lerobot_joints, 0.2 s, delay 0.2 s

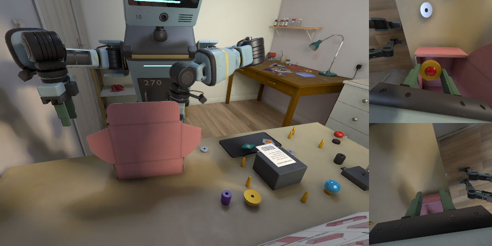R joints 133 46 -86 89 -82 102 -50, 562 -284 210, 0 1 -100, -100 -6 0, 40. L joints 137 22 -105 96 -74 72 -28, 515 44 125, 1 -14 -99, 99 -15 3, 50. Torso joints 332. Base. Camera 1083 19 476, -86 10 -49, 10 99 2
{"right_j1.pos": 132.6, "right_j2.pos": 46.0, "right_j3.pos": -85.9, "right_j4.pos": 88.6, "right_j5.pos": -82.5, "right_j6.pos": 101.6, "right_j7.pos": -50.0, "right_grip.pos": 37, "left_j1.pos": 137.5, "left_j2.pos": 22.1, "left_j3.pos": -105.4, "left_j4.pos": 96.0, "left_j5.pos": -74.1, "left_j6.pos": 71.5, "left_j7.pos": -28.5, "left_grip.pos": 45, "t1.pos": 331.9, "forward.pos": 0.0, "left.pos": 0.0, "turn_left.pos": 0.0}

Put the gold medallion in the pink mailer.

{"right_j1.pos": 132.6, "right_j2.pos": 46.1, "right_j3.pos": -85.9, "right_j4.pos": 88.6, "right_j5.pos": -82.5, "right_j6.pos": 101.6, "right_j7.pos": -50.0, "right_grip.pos": 37, "left_j1.pos": 134.2, "left_j2.pos": 5.6, "left_j3.pos": -102.0, "left_j4.pos": 78.6, "left_j5.pos": -72.6, "left_j6.pos": 70.6, "left_j7.pos": -19.1, "left_grip.pos": 36, "t1.pos": 331.9, "forward.pos": 0.0, "left.pos": 0.0, "turn_left.pos": 0.0}
